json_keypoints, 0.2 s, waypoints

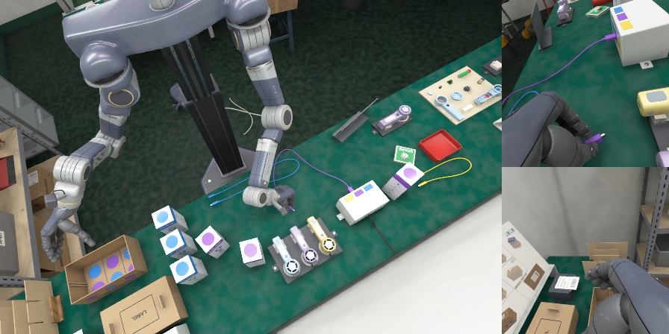R 427 -519 391, 71 -2 -71, -3 -100 0, 93, tips 15 -7 124, 21 101 125, 3 100 125, -13 101 122, -27 98 106. L 479 148 38, 29 6 -95, 40 -91 6, 0, tips 16 -35 124, 17 -52 126, 6 -40 109, -10 -42 56, -22 -41 51. Base. Camera 766 -14 1111, -44 7 -90, 39 91 -12
{"right": {"points": [342.6, -516.6, 476.3, 429.2, -462.8, 391.6, 425.4, -575.5, 391.2], "thumb": [15.1, -7.2, 124.1], "index": [21.0, 100.7, 125.2], "middle": [3.5, 100.5, 125.4], "ring": [-12.5, 100.7, 121.6], "little": [-27.3, 98.0, 105.6]}, "left": {"points": [444.0, 140.6, 152.5, 483.3, 139.1, 38.7, 475.2, 157.3, 37.4], "thumb": [16.3, -35.0, 124.4], "index": [16.7, -52.3, 125.7], "middle": [5.5, -39.5, 109.0], "ring": [-9.6, -41.8, 56.5], "little": [-21.7, -41.0, 51.0]}, "base": [0.0, 0.0, 0.000]}

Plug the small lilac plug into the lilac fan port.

{"right": {"points": [342.3, -516.0, 476.7, 428.9, -462.3, 391.8, 425.1, -575.1, 391.6], "thumb": [15.2, -7.4, 124.1], "index": [20.9, 100.8, 125.2], "middle": [3.5, 100.8, 125.4], "little": [-27.8, 100.7, 104.5]}, "left": {"points": [444.7, 154.1, 150.7, 488.1, 136.4, 39.8, 480.6, 154.5, 35.8], "thumb": [19.2, -54.3, 117.8], "index": [20.1, -34.9, 118.4], "middle": [5.5, -39.8, 109.4], "ring": [-9.7, -41.6, 56.7], "little": [-21.3, -40.8, 51.6]}}
